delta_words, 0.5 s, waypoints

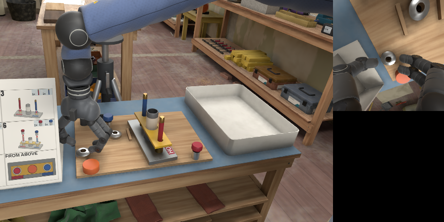R -205 541 686, 1 100 0, 98 0 -18, 47, tips 0 -36 159, 15 34 160, -15 34 160. Camera 582, 5 50 87, 100 -9 0

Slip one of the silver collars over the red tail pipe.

R left 2 down 24 near 1 tipaway 0 close 9t500503500i500496500m500495500
